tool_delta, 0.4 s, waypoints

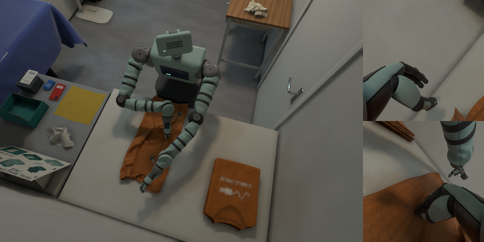R -76 1301 490, -1 98 -19, -9 -19 -98, 0, tips 10 40 102, 17 35 103, 2 40 105. L -197 1232 156, -35 78 -51, 45 62 64, 32, tips 13 -17 104, 18 -62 105, 3 -62 105. Base. Camera 1315, 1 91 42, 100 -1 0

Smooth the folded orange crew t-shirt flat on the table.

R500500502500500500500t506518491i498488493m502492496 L503511462492496494498t500500500i500501500m500501500 B500500500
